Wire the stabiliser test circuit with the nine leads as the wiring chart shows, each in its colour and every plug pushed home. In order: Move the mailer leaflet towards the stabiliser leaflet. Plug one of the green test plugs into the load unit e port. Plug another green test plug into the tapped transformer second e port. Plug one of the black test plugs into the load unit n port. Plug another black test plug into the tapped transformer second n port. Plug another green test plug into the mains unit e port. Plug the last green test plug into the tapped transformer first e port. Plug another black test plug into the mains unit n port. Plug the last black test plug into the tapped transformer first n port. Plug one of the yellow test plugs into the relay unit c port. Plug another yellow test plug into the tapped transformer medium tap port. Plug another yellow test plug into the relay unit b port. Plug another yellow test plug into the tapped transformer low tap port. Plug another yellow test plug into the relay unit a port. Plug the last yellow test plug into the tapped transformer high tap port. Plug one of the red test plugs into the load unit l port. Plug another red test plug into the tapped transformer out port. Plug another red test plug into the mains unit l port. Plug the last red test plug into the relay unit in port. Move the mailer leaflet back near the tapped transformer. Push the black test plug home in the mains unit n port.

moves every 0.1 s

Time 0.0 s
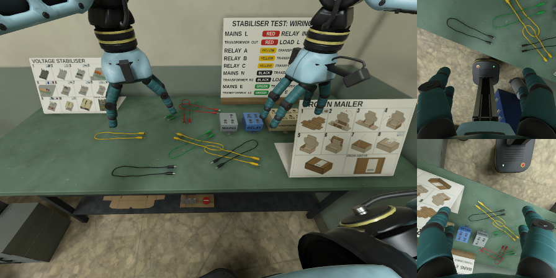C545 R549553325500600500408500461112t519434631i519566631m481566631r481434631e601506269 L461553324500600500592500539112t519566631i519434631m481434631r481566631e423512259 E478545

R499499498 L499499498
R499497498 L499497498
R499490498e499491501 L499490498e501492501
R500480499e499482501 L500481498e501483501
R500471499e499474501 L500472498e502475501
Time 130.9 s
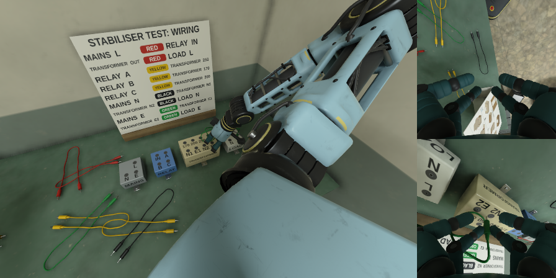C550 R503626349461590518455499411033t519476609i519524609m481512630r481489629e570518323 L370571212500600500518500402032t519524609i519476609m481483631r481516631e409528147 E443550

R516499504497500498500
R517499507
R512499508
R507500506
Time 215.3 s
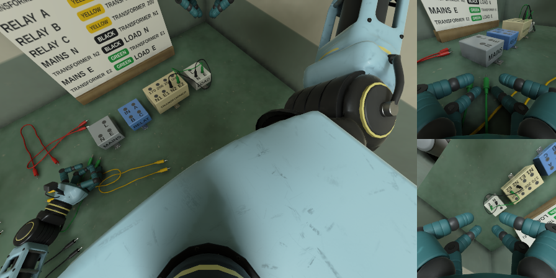C567 R497565364501600500400501503033t519476609i519524609m481517631r481483631e565529338 L393640278521529593598500478032t519524609i519476609m481483631r481516631e409588166 E460568

Lm500500501r500502501
hold
hold
hold
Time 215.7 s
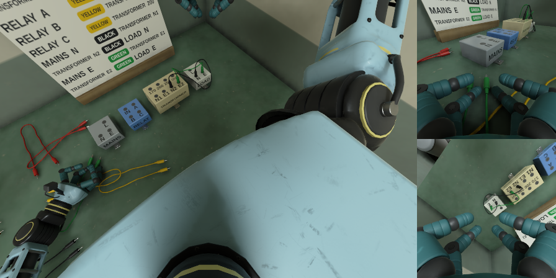C567 R497565364501600500400501503033t519476609i519524609m481517631r481483631e565529338 L393640278521529593598500478032t519524609i519476609m481484632r481517631e410588166 E460568

L501501499
L501501499500499500500e504503499
Le504503499
hold
Lm500499499r500500499
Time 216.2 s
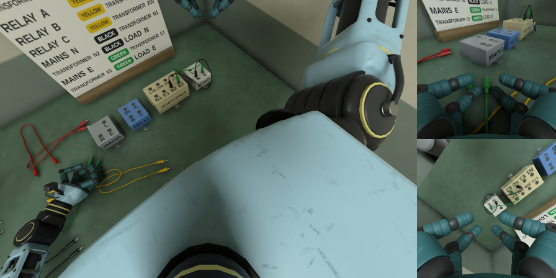C568 R497565364501600500400501503033t519476609i519524609m481517631r481483631e565529338 L393640278520529593598500479032t519524609i519476609m481484632r481517632e410588165 E460568

hold
Lm500498498
hold
hold
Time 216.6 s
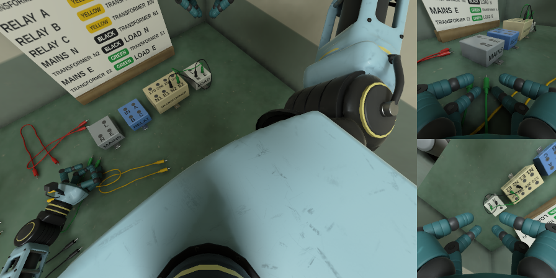C568 R497565364501600500400501503033t519476609i519524609m481517631r481483631e566529338 L393640278520529593598500479032t519524609i519476609m481483630r481517631e411588165 E460568

L500500498m500499500
Lm500500502r500500501
hold
hold
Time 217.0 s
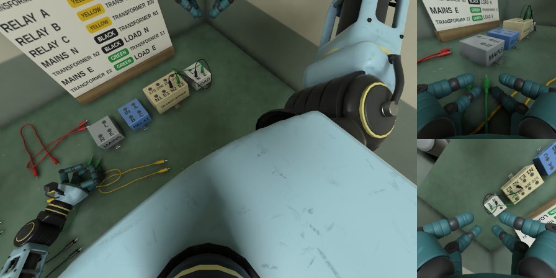C568 R497565364501600500400501503033t519476609i519524609m481517631r481483631e566529338 L393640278520529593598500479032t519524609i519476609m481483631r481517631e411588165 E460568

Lm500501500
hold
Lm500506500r500496500
Lm500516494r500483493
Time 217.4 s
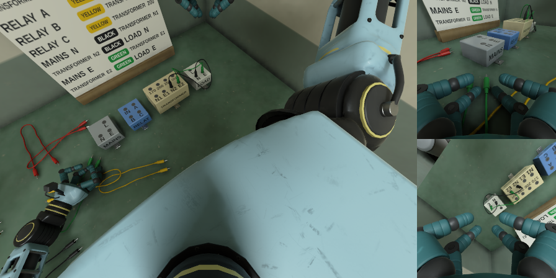C568 R497565364501600500400501503033t519476609i519524609m481517631r481483631e566529338 L393640278520529593598500479032t519524609i519476609m481484631r481517631e411588165 E460568

hold
Lm500509496r500488495
Lm498507497r498493497
Lm498507498r498493497
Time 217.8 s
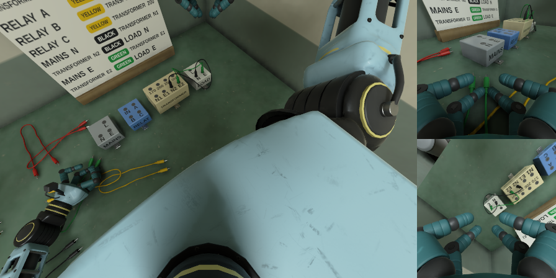C568 R497565364501600500400501503033t519476609i519524609m481517631r481483631e566529338 L393640278520529593598500479032t519524609i519476609m481490629r481509629e411588165 E460568

Lm498507497r498493497
hold
hold
hold
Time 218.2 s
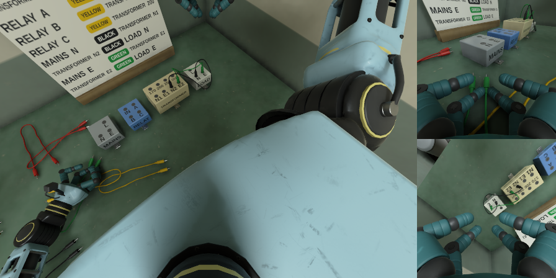C568 R497565364501600500400501503033t519476609i519524609m481517631r481483631e566529338 L393640278520529593598500479032t519524609i519476609m481490629r481509629e411588165 E460568

L501499499
L501498499e502501500
Le502501500
hold
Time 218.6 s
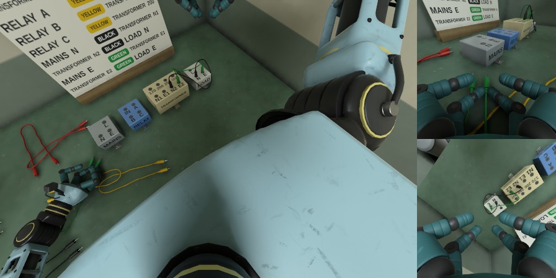C568 R497565364501600500400501503033t519476609i519524609m481517631r481483631e566529338 L393640278520529593598500479032t519524609i519476609m481490629r481509629e411588165 E460568

hold
hold
hold
Lm500510496r500489495
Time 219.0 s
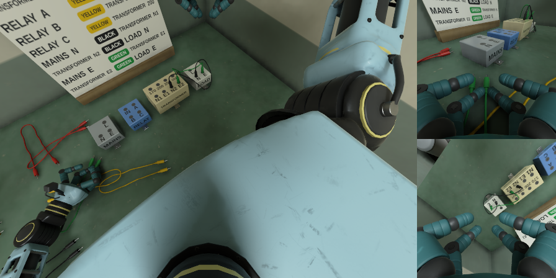C568 R497565364501600500400501503033t519476609i519524609m481517631r481483631e566529338 L393640278520529593598500479032t519524609i519476609m481490629r481509629e411589165 E460568

Lm500516492r500484492
hold
hold
hold
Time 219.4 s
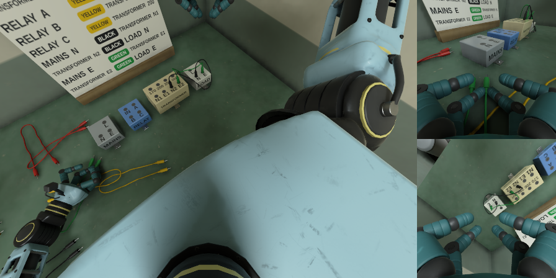C568 R497565364501600500400501503033t519476609i519524609m481517631r481483631e566529338 L393640278520529593598500479032t519524609i519476609m481491629r481509629e411589165 E460568

hold
hold
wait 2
L501487501495504501500e489489499
L501472503490509503500e475473500
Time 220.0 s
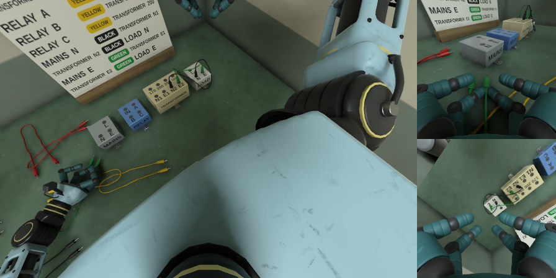C568 R497565364501600500400501503033t519476609i519524609m481517631r481483631e566529338 L394639278522531592597500477032t519524609i519476609m481491629r481509629e411588165 E460568

L502452507483516506500
L504440508477521509500
L505436510472526513500
L505441512469528518500
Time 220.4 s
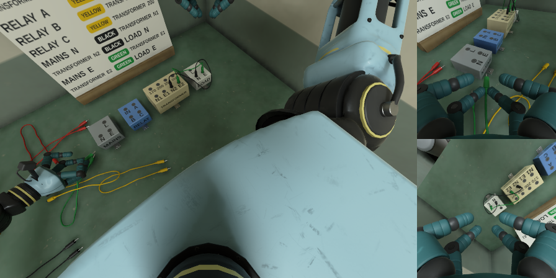C568 R497565364501600500400501503033t519476609i519524609m481517631r481483631e566529338 L396621281538554575589501454032t519524609i519476609m481491629r481508629e398572168 E460568

L506456516468530523500
L508471520468530527500
L510485524470531530500
L513493527472531532500
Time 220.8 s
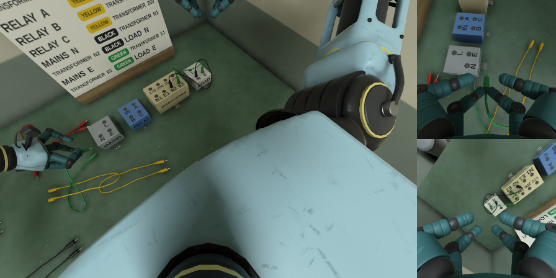C568 R497565364501600500400501503033t519476609i519524609m481517631r481483631e566529338 L398614286540581544572502430032t519524609i519476609m481491629r481508629e390571186 E460568

L515498528475531534500
L517500528478532536500e502485582
L518502527482532538500e507482575
L518503527486532539500
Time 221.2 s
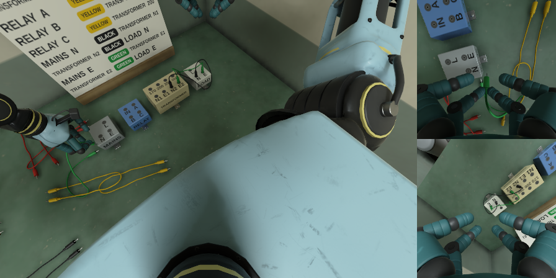C568 R497565364501600500400501503033t519476609i519524609m481517631r481483631e566529337 L403615295511599508539503408032t519524609i519476609m481491629r481508629e389568211 E460568

L519504530490532540500
L520505535493530538500
L519510537496524531500
L517514535498517521500
